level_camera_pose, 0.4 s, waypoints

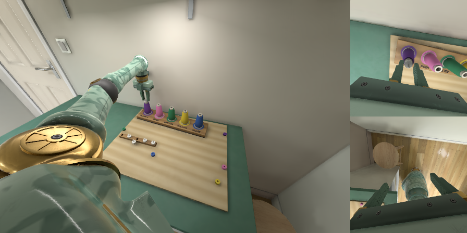R 446 327 -123, 0 100 -1, 3 -1 -100, 110. L -185 402 671, 0 100 0, 93 0 -38, 26. Base. Head 48 39. Camera 546, 0 63 78, 100 0 0
R612582219500600499503499400110 L454600418500600500593500462026 B500500500 E500500

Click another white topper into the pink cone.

L452597415500600500593500462026 E499500
